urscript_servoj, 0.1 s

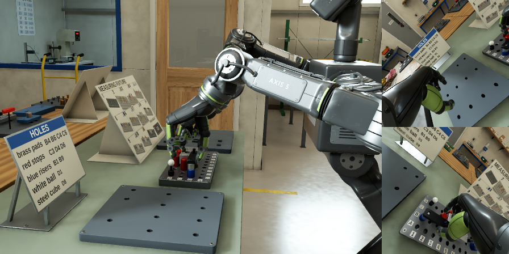R joints 114 0 -112 102 71 -71 107, 452 85 80, 1 0 -100, 100 0 1, 26, tips 16 17 124, 16 74 125, 7 44 67, -10 41 59, -22 40 53. L joints 83 89 -66 117 85 -70 20, 423 386 156, 0 0 -100, -99 17 0, 28, tips 15 -17 124, 15 -77 125, 6 -43 75, -10 -40 66, -22 -39 60. Torso joints 410. Base. Camera 296 1172 399, 14 -96 -22, -99 -15 2
servoj([1.9868, 0.0068, -1.9617, 1.7718, 1.2390, -1.2442, 1.8662]) # right
rq_move(185) # right
set_thumb([0.016, 0.017, 0.124]) # right
set_index([0.016, 0.074, 0.125]) # right
set_middle([0.007, 0.044, 0.067]) # right
set_ring([-0.010, 0.041, 0.059]) # right
set_little([-0.022, 0.040, 0.053]) # right
servoj([1.4490, 1.5544, -1.1589, 2.0494, 1.4862, -1.2188, 0.3492]) # left
rq_move(180) # left
set_thumb([0.015, -0.017, 0.124]) # left
set_index([0.015, -0.077, 0.125]) # left
set_middle([0.006, -0.043, 0.075]) # left
set_ring([-0.010, -0.040, 0.066]) # left
set_little([-0.022, -0.039, 0.060]) # left
set_torso([0.410])
set_base([0.000, 0.000, 0.0000])

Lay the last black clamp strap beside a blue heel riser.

servoj([2.0341, 0.0944, -1.9424, 1.8335, 1.2695, -1.2507, 1.8225]) # right
rq_move(186) # right
set_thumb([0.015, 0.018, 0.124]) # right
set_index([0.015, 0.075, 0.125]) # right
set_middle([0.006, 0.043, 0.073]) # right
set_ring([-0.010, 0.040, 0.064]) # right
set_little([-0.021, 0.039, 0.057]) # right
servoj([1.4487, 1.5537, -1.1594, 2.0504, 1.4847, -1.2186, 0.3507]) # left
set_index([0.016, -0.078, 0.125]) # left
set_little([-0.021, -0.039, 0.060]) # left
set_base([0.000, 0.000, -0.0001])
